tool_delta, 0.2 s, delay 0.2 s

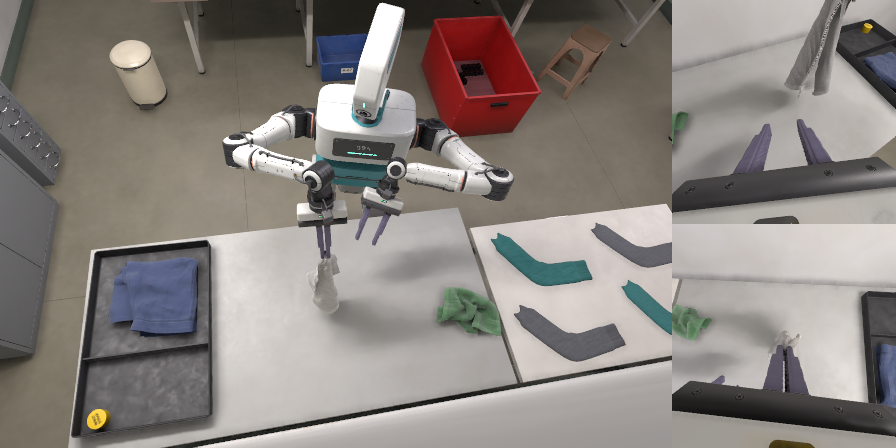R 40 1059 443, 10 90 -42, -99 7 -9, 4. L 182 1206 561, -28 77 -57, -96 -18 23, 48. Base. Camera 1429, 6 89 45, 100 -7 0

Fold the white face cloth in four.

R492501516500500500496 L482529524502515510495 B500500500
